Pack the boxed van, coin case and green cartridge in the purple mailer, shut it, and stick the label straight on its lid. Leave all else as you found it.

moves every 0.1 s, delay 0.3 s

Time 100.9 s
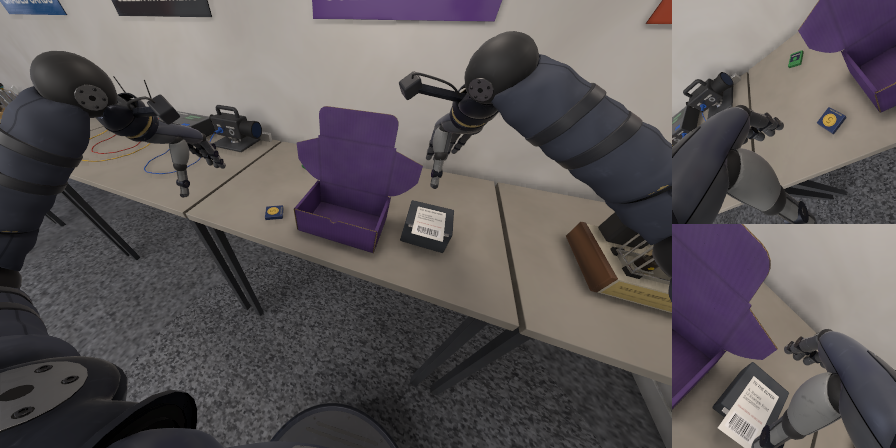C544 R553560359500600500525500597096t515488623i521606624m504606625r487607622l472604602e604544288 L426565357500600500475500403096t515512623i521394624m504394625r487393622l472396602e375565288

hold
R500499500 L500498500
R500495500e500495500 L500495500e500495500
R500490500e500490500 L500490500e500489499
R500485500e500485500 L500485499e499484499
R500481499e500482500 L500481499e500483501
R501477499e499479500 L500477500e502482504
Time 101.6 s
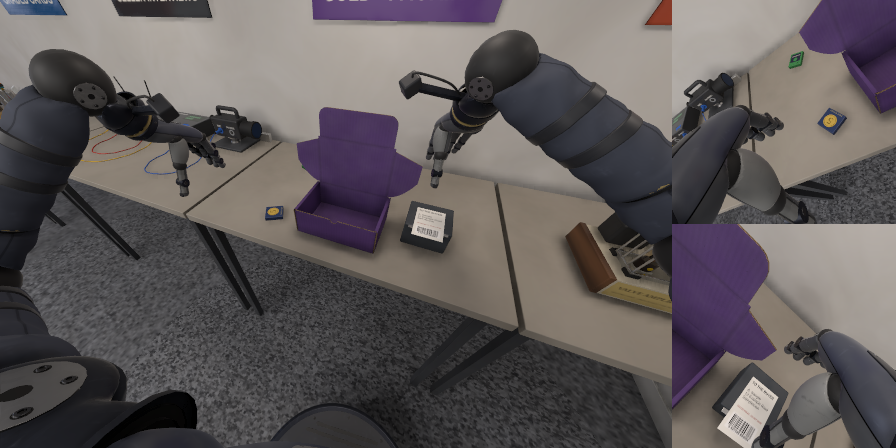C544 R553560359500600500525500597096t515488623i521606624m504606625r487607622l472604602e604544288 L426565357500600500475500403096t515512623i521394624m504394625r487393622l472396602e376565288

R500477500e499480500 L500478501e502482503
R500481500e500482500 L500481500e501482501
R500480500e500481500 L500480500e500481500
R500481500e500481500 L501480499e500480500
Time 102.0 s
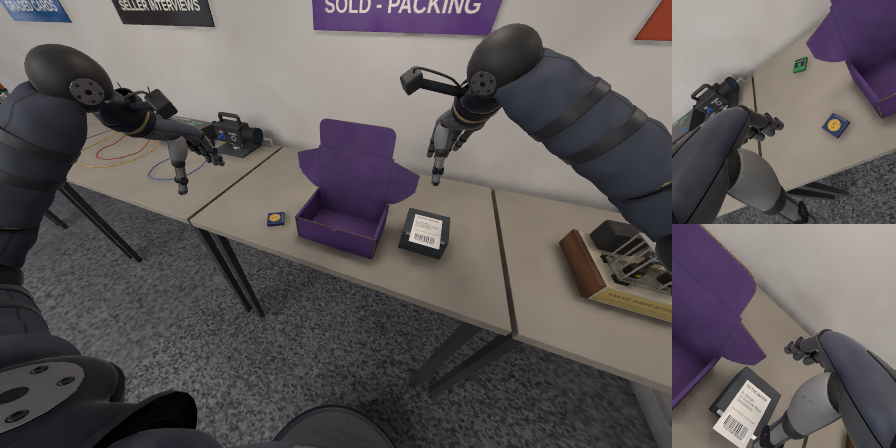C544 R553558359500600500525500597096t515488623i521606624m504606625r487607622l472604602e603543288 L426563358500600500475500403096t515512623i521394624m504394625r487393622l472396602e376564290

R500480500e500480500 L500480499e500481500
R500481499e500481500 L500481500e500481499
R500479499e501479500 L500480500e500479499
R500477500e500477500 L500477500e500477500
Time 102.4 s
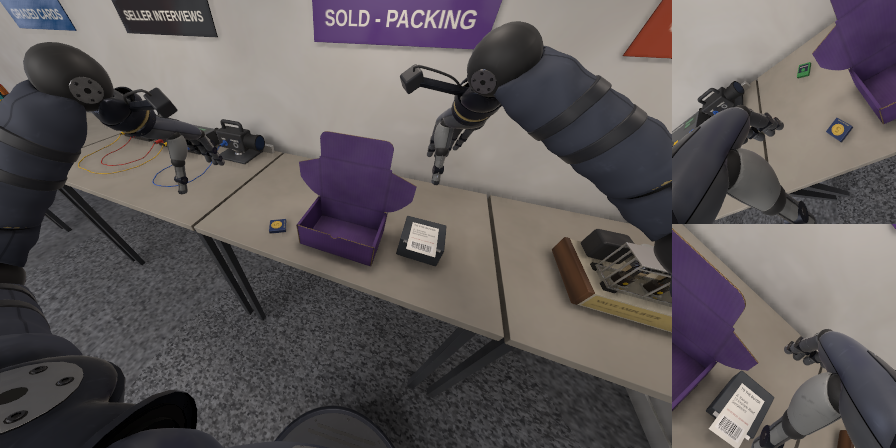C544 R553558360500600500525500597096t515488623i521606624m504606625r487607622l472604602e603543288 L426563357500600500475500403096t515512623i521394624m504394625r487393622l472396602e376564290

R501478500e500477500 L500477500e500477500
R500478500e500478500 L500478500e500477500
R500478500e500478500 L501479500e500478500
R500477500e500478500 L500478500e500478500
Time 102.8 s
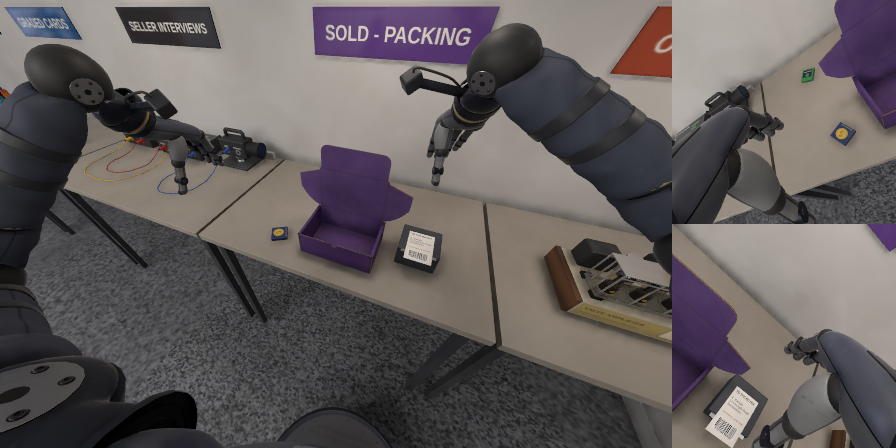C544 R553559359500600500525500597096t515488623i521606624m504606625r487607622l472604602e603543288 L426563358500600500475500403096t515512623i521394624m504394625r487393622l472396602e376565290

R500478500e500478500 L500478500e500478500
R500478500e500478500 L500478499e500478500
R500479499e500479500 L500478499e500478500
R500480499e501480500 L500479500e500479500
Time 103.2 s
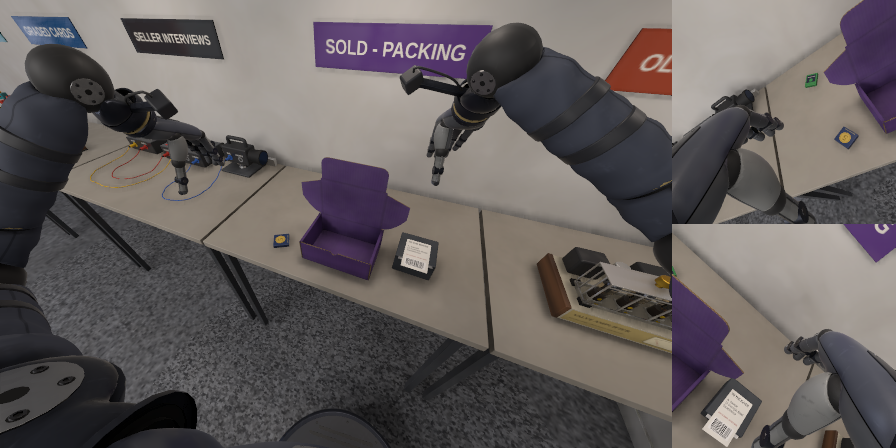C544 R553558359500600500525500597096t515488623i521606624m504606625r487607622l472604602e603544288 L426563358500600500475500403096t515512623i521394624m504394625r487393622l472396602e376566290

R501479500e501479500 L500479500e500478499
R501478500e500477500 L500478500e499477499
R500479500e500479500 L500479500e500478500
R500478500e500479500 L500478500e500479500
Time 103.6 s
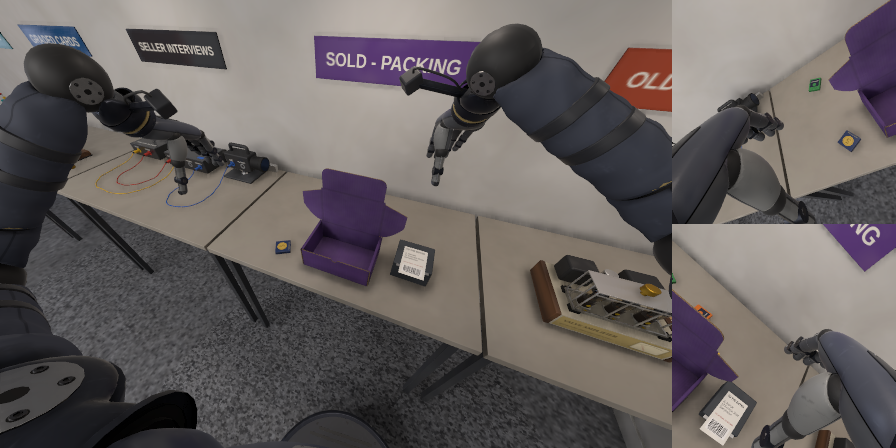C544 R553559359500600500525500597096t515488623i521606624m504606625r487607622l472604602e603544288 L426563357500600500475500403096t515512623i521394624m504394625r487393622l472396602e376565289

R500479500e500479500 L501479500e500478499
R500483500e501480499 L500483500e498478496
R500488499e501485499 L500488500e498483496
R500493499e501491500 L500492499e499490499
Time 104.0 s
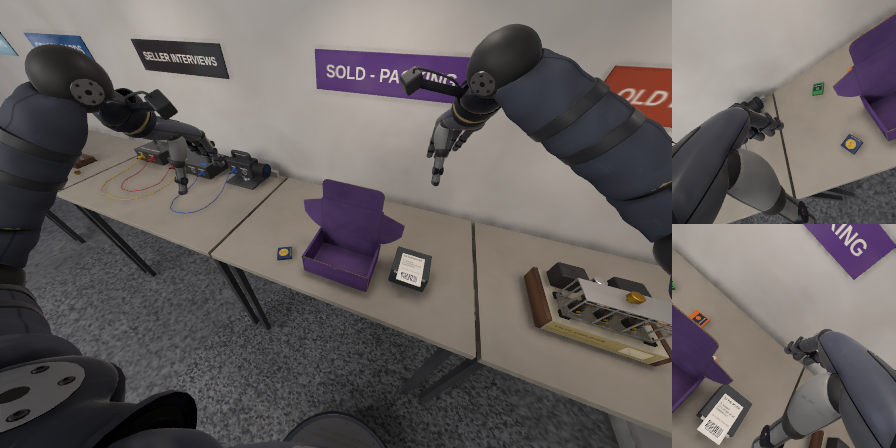C544 R553559359500600500525500597096t515488623i521606624m504606625r487607622l472604602e603544288 L426563358500600500475500403096t515512623i521394624m504394625r487393622l472396602e376565289

R500497500
hold
hold
hold
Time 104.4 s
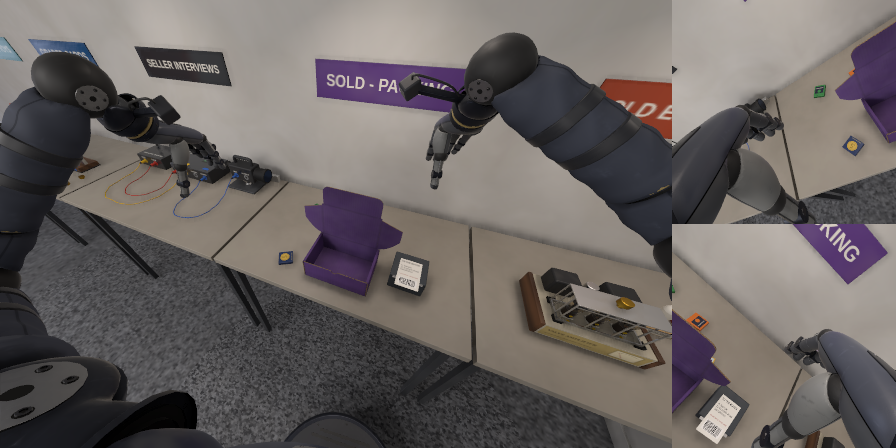C544 R553560359500600500525500597096t515488623i521606624m504606625r487607622l472604602e604544288 L426565357500600500475500403096t515512623i521394624m504394625r487393622l472396602e375565289

hold
B500500501
B500500507
B501500517
B501500529
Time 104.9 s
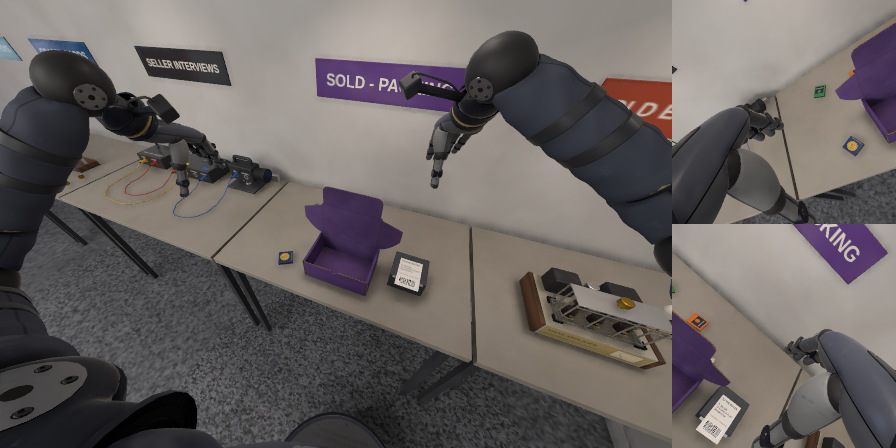C544 R553560359500600500525500597096t515488623i521606624m504606625r487607622l472604602e604544288 L426564357500600500475500403096t515512623i521394624m504394625r487393622l472396602e375564288

L498500500 B502500539
R497499500 L497500500 B502500548
B503500557
R499500500 L499500499 B503500564
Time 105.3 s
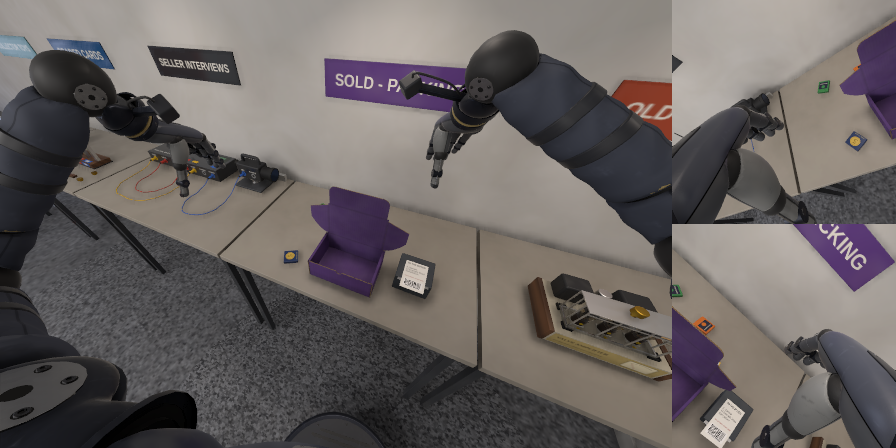C544 R552560359500600500525500597096t515488623i521606624m504606625r487607622l472604602e603544288 L426564357500600500475500403096t515512623i521394624m504394625r488393622l472396602e375564288

R499500500 B503500570
B503500575
R499499500 L499499499 B503500579
B503500581
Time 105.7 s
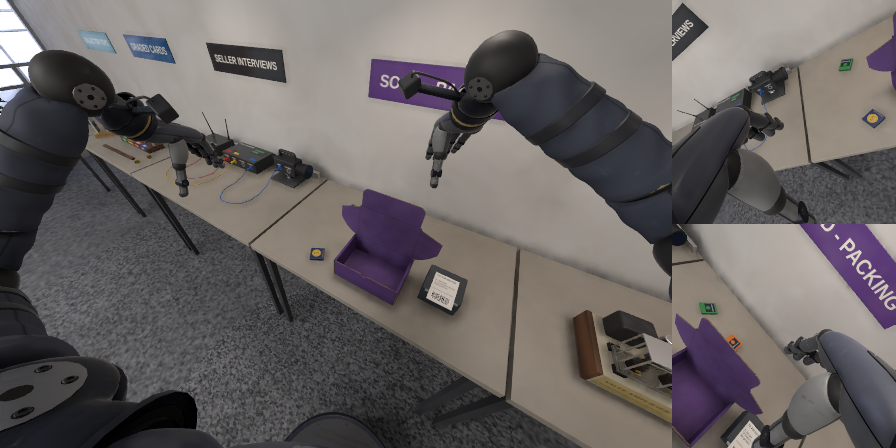C544 R552560359500600500525500597096t515488623i521606624m504606625r487607622l472604602e603544288 L426564357500600500475500403096t515512623i521394624m504394625r487393622l472396602e375564288

B504500581
B504500580
B503500578
B503500574
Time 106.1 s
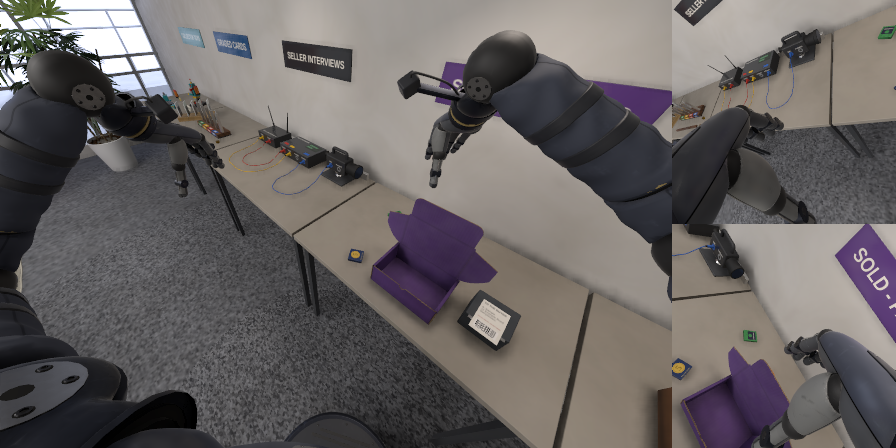C544 R552560360500600500525500597096t515488623i521606624m504606625r487607622l472604602e603544288 L426564357500600500475500403096t515512623i521394624m504394625r487393622l472396602e375564288

B503500568
B503500561
B502500553
R502500499 B502500544
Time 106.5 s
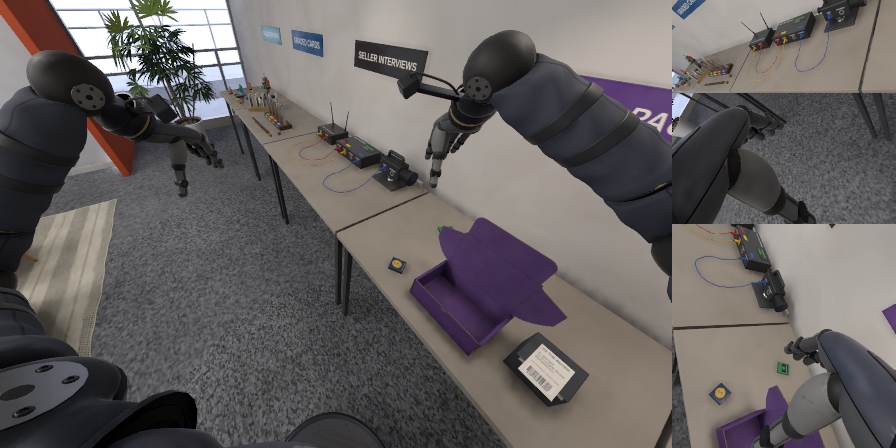C544 R552560360500600500525500597096t515488623i521606624m504606625r487607622l472604602e602544291 L426564357500600500475500403096t515512623i521394624m504394625r487393622l472396602e374564285

L502499500 B502500535
B502500524
R502500500 L502500500 B501500513
R503500500 L502500501 B503500503
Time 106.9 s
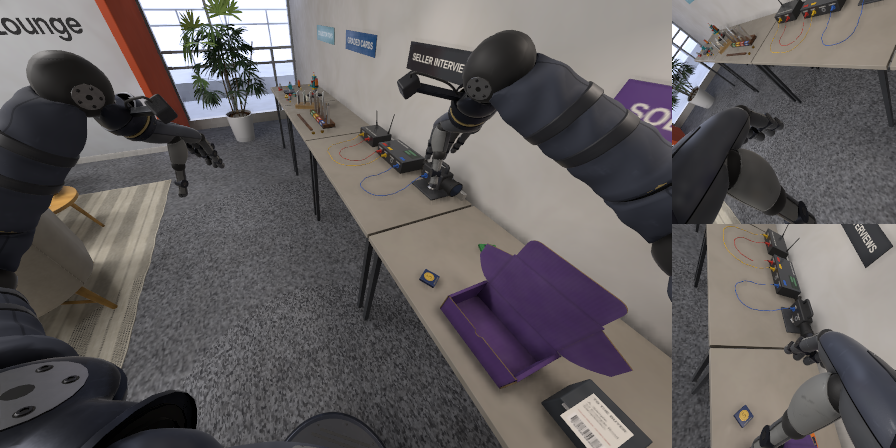C544 R552560360500600500525500597096t515488623i521606624m504606625r487607622l472604602e604544288 L426564357500600500475500403096t515512623i521394624m504394625r487393622l472396602e375564288

L502500500 B511500495
B525500489
B539499483
R502504507 B550499479
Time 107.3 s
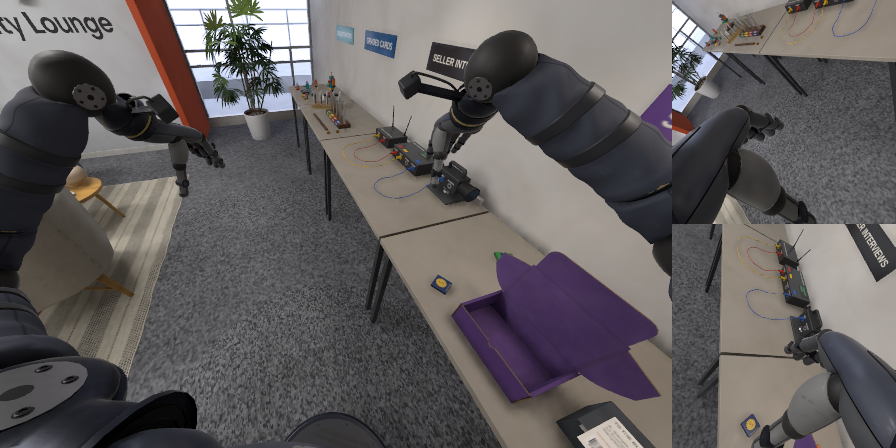C544 R553560360500600500525500597096t515488623i521606624m504606625r487607622l472604602e605544289 L426564358500600500475500403096t515512623i521394624m504394625r487393622l472396602e376564290

R503504507 L503503508 B557499476
B561499475
L501499499 B561499473
B558499475
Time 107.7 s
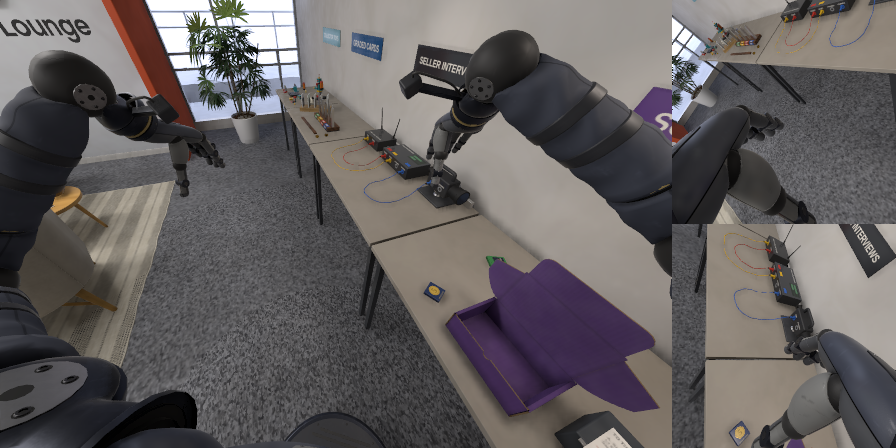C544 R553559360500600500525500597096t515488623i521606624m504606625r487607622l472604602e604544289 L426564358500600500475500403096t515512623i521394624m504394625r487393622l472396602e376564289

B551499478
B542499482
R498499498 L499499497 B529499487
R498498496 B515500494
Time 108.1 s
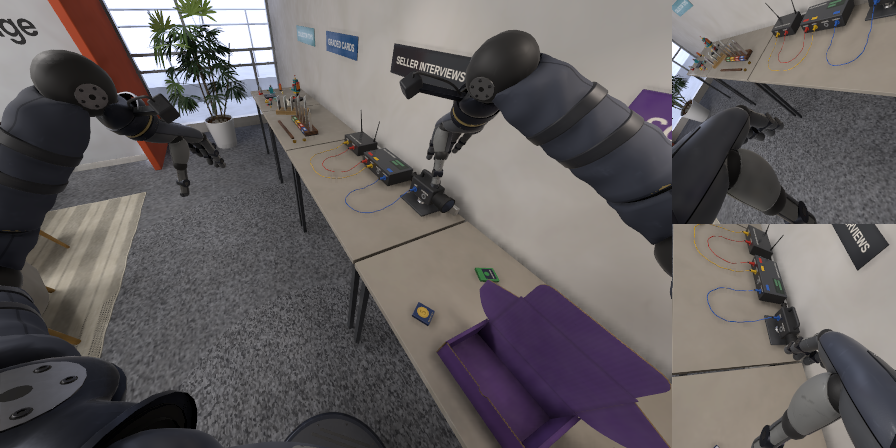C544 R553560359500600500525500597096t515488623i521606624m504606625r487607622l472604602e604544287 L427564358500600500475500403096t515512623i521394624m504394625r487393622l472396602e376564288

hold
L497497493
hold
hold
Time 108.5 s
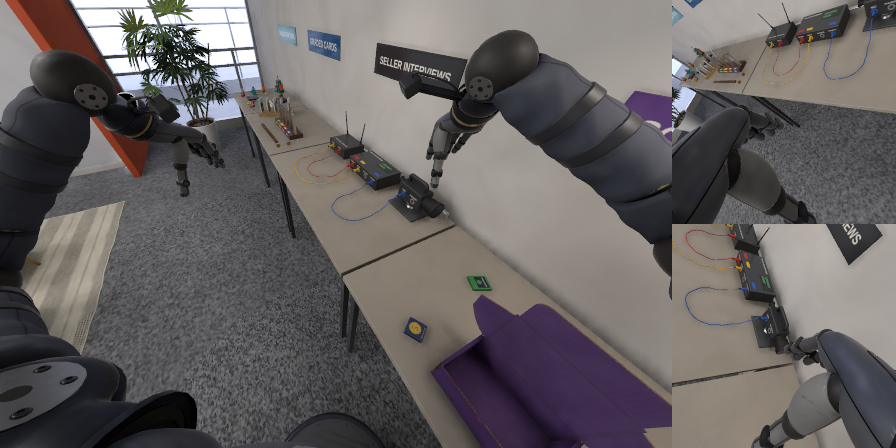C544 R552561359500600499525501597096t515488623i521606624m504606625r487607622l472604602e603544286 L426565357500600499475499403096t515512623i521394624m504394625r487393622l472396602e375564287

hold
R511508497500498501500 L512508500500501500500t500495501i500504501m500505500r500505500l500503502
R520513486500495501500 L522515493t500490501i500510501m500507500r500508500l500506503
R531518478500492502500 L533522488500502500500t500493502i500504501m500504500r500507500
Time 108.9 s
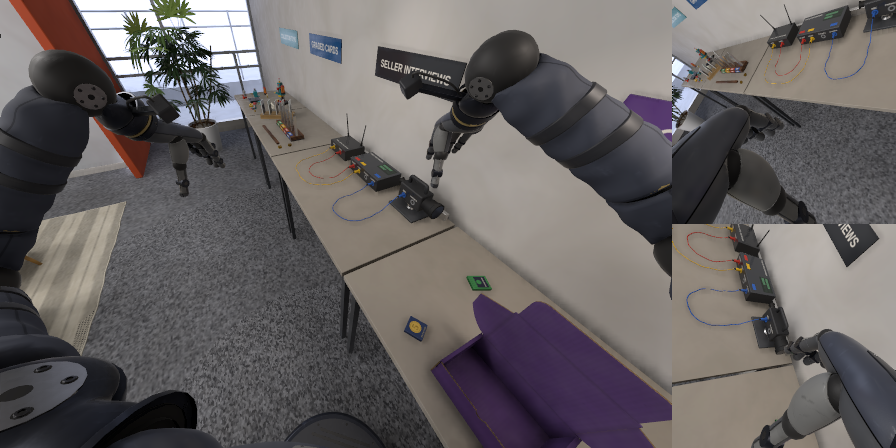C544 R553560359500600500525500597096t515488623i521606624m504606625r487607622l472604602e604544288 L426564358500600500475500403096t515512623i521394624m504394625r487393622l472396602e376564289

R538522475500490502500 L540527486500503500500t500497500i500502500m500503500r500502500l500501500
R542526475499490502500 L544531487500503500500t500497500i500504500m500505500r500505500l500499500
R541527476499490503500 L544531489500503500500t500498499i500504500l500503502
R540526476499490503500 L542532489500503500500t499500500i500499500m500501500
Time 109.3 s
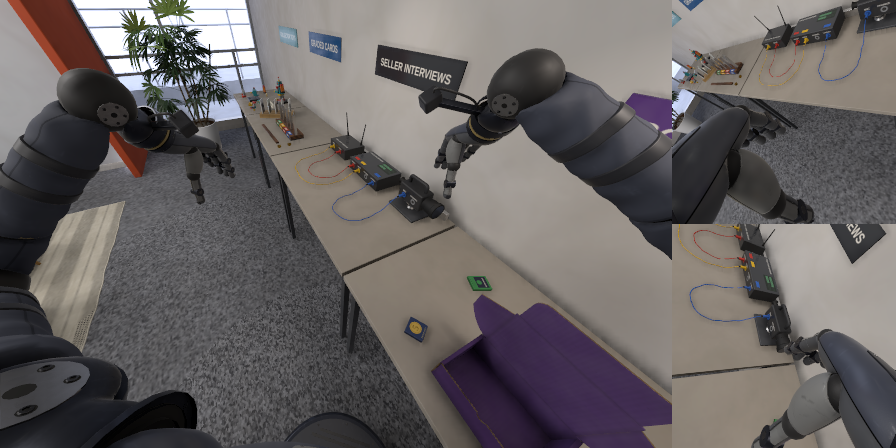C544 R560565355499600500518500598096t515488623i521606624m504606625r487607622l472604602e613549281 L435570355500600500474500403088t515504625i521402626m504399625r488400622l472401605e377567290

R539525475500490502500e528512449 L541532487500503500500t500493501i500503500m500502500
R540525474500490502500 L542531486501503500500t500499500i500502500
R541526474499490503500 L543530487501503499500t500496500
R541526475499489503500 L543531488500503499500t500492500i500503500m500503500
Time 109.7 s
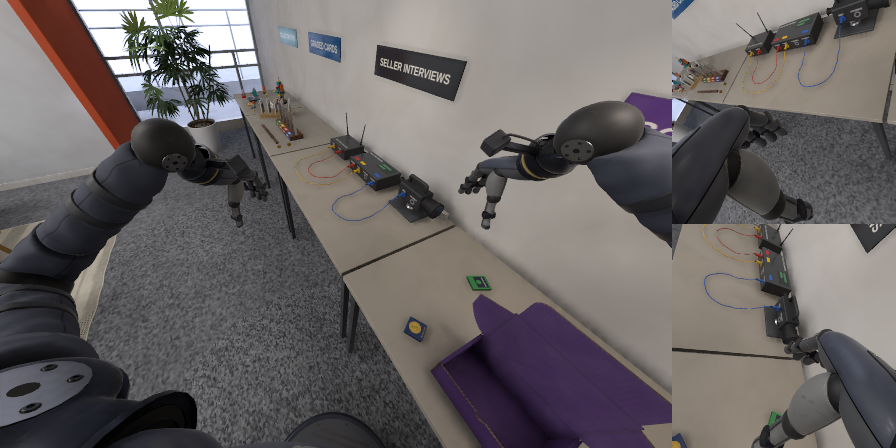C544 R577576344495600499503501600096t515488623i521606624m504606625r487607622l472604602e627558262 L453584350500600500469500405083t515502624i521404626m504404625r488405622l472403606e383576295

R541526476499490502500 L543532489500503500500t500502500i500499500m500501500
R540526476500490502500 L543531488500503500500
R540526475500490502500 L542531488500503500500t500506499m500499500
R541526474500490502500 L542531487500503500500
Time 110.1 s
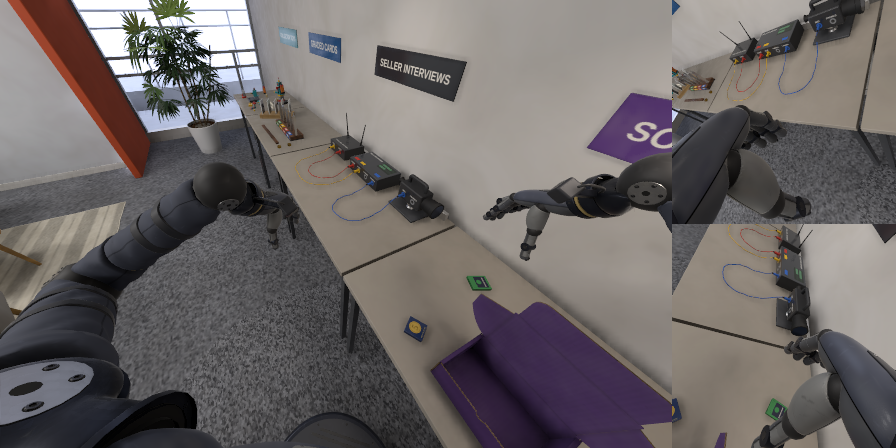C544 R596588332492600497485502599096t515488623i521606624m504606625r487607622l472604602e636561237 L473599344500600501465501406072t515495625i521408626m504407625r488405622l472404607e396589303

R541526475499490502500 L543531487500503500500
R540526475499489502500 L543531488500504499500
R540526476500489503500 L542532489500503499500
R539528475500490502500 L542532488501503500500
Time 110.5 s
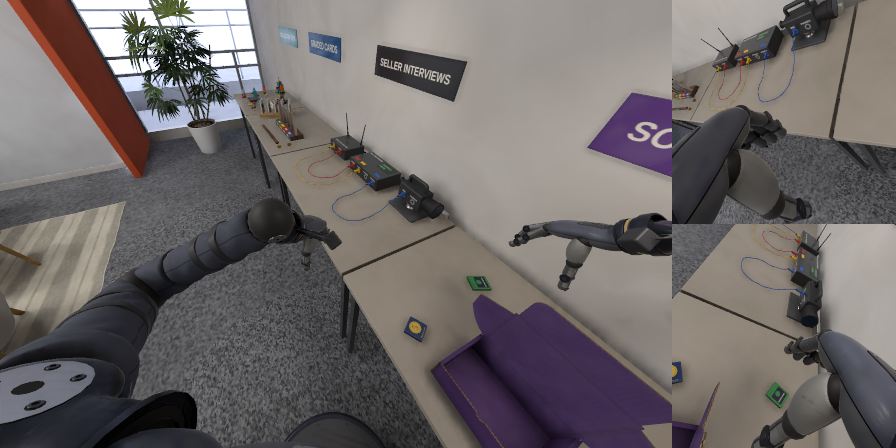C544 R614600321489599495471501596096t515488623i521606624m504606625r487607622l472604602e638560222 L491612339500600501461501408080t515501624i521406626m504406625r488405622l472404607e411600306

R536530473499490502500 L543531487501503500500
R530534471499490502500 L543531487500503499500
R523538471500490502500 L542531488500503499500e531513496
R514541470500491501500 L542531488501503500500
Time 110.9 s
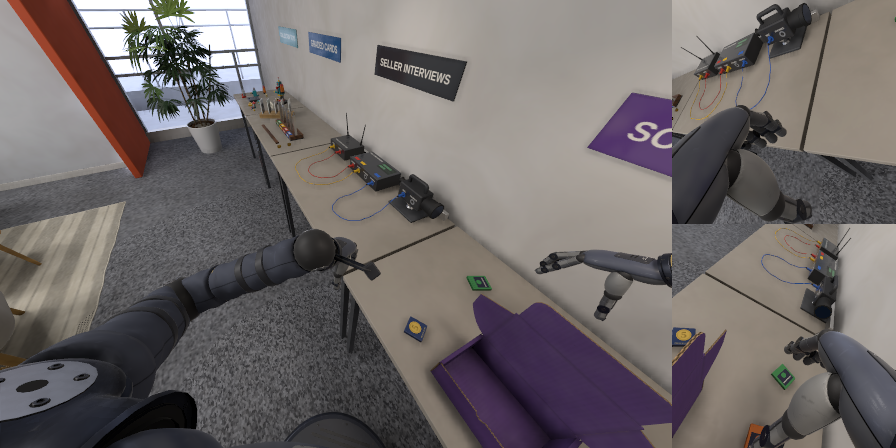C544 R630611311486599493457500590096t515488623i521606624m504606625r487607622l472604602e638560215 L510626334500600501456501410080t515501624i521406626m504406625r488405622l472404607e426608305

R506543470500492501500 L542531488501503500500
R499545471499493501500 L542531487500503499500
R495545472499494501500 L542531488500503499500
R493545472500495501500 L542531488500503499500
